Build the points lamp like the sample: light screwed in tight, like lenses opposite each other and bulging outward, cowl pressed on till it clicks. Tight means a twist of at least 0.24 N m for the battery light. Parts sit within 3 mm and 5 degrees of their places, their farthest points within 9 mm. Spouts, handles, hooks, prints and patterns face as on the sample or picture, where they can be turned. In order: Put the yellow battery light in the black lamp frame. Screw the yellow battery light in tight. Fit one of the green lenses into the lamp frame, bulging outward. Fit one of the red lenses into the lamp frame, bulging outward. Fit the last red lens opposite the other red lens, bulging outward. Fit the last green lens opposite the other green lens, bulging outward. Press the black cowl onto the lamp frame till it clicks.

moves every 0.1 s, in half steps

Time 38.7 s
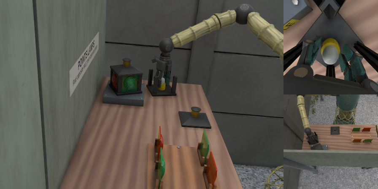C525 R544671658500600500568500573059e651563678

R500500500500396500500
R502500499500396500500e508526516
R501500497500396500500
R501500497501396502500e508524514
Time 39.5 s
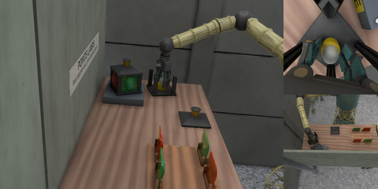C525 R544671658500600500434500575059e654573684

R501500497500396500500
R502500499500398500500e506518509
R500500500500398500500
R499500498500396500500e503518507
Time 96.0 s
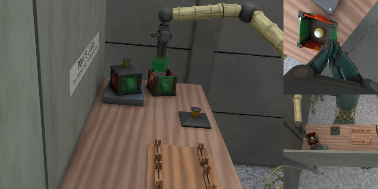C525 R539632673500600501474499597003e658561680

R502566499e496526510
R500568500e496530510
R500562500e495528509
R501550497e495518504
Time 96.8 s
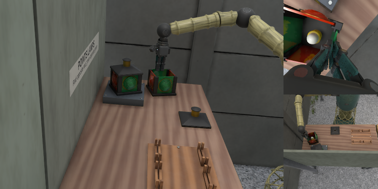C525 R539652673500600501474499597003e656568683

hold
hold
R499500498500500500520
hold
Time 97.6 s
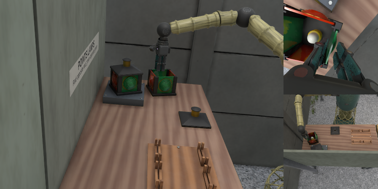C525 R539651673500600501474499597026e656568682

R507440480
R516434459500502500540e519474499
R531448427500506500540e524474501
R544470399500508500540e523474499
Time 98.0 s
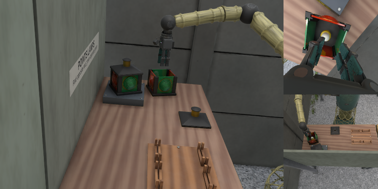C525 R543639664499600501476499597042e660562682

R549492384499510498536e518476497
R549504379499510498500e510478494
R549516379497510499500e503480492
R551522379497510499500e496482489
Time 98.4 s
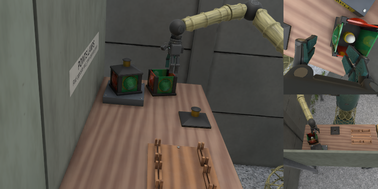C525 R555640636500600501484499599078e663557681

R551526379497510499500e490482485
R550530381497510499500e484482481
R550532381497510499500e475480475
R550532381497510499500e469478471
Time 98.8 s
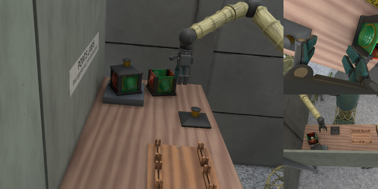C525 R564645614500600501491499600078e659552677

R551532379497508499500e463478465
R550532381497508499500e459478460
R546530389497508499500e454478456
R542528400497508499500e454480456
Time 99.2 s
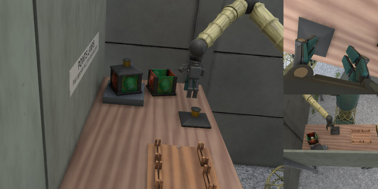C525 R574652589500600501497499600078e651546668

R533524416498506501500e460484460
R529520431e466488464
R520512451e477494475
R515508466
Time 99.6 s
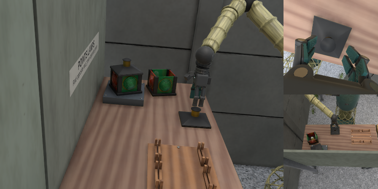C525 R580656574499600501500499600078e644543660

R507504484
R502502495499500498500
hold
hold
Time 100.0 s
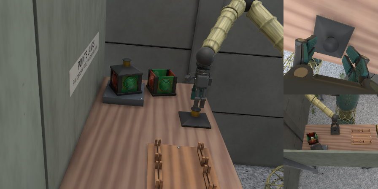C525 R581657572500600500500500600078e642543659

hold
hold
R500500500
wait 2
R501516502500500500497
R501534502
R501548502e480520499
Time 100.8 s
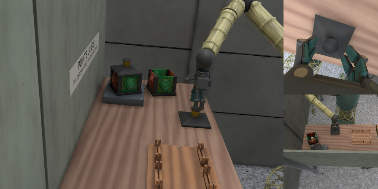C525 R581659573500600500500500600075e641544658

R500550500e478522500
R502540499
R502530499
R502522499
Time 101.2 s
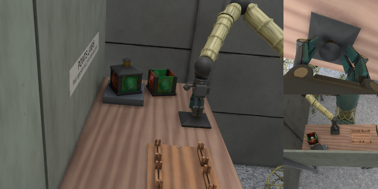C525 R582669573500600500500500600075e637548658

R499516498500500500460
R499508498500500500460
R500502500501498502460
R500498500501500502460
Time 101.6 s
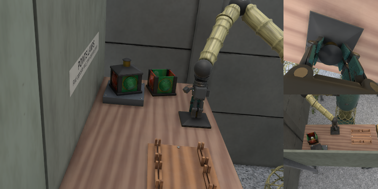C525 R581672573500600500499500600047e636548657

R500498500500502500490
R500498500500500500490
R499498498500500500490
hold
hold
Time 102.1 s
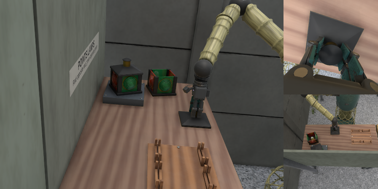C525 R581672573500600500500500600047e636548657

R502498499
hold
hold
hold
R500480500e509498507
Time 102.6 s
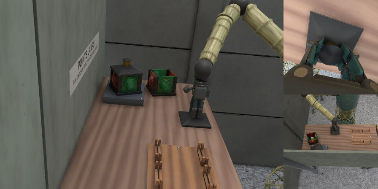C525 R582671573500600500500500600047e636548657

R498456501e520492512
R496426506500496500500e536478516
R493402516500492500500e549472520
R483390533500490500500e559476530
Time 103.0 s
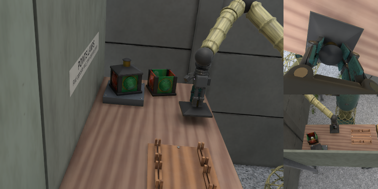C525 R580655575500600500496500600047e643544661

R472392554500490500500e562486536
R458410579500488500500e557502542
R448432598501488502500e549516543
R444458608501488502500e538526541
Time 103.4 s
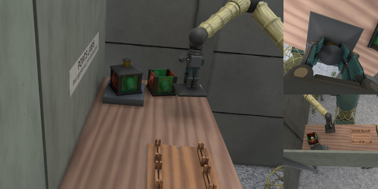C525 R573639590500600499488501599047e655545669

R442478615500488500500e527532537
R440492616502488499500e517534532
R440498614503488501500e510534526
R444500608503488501500
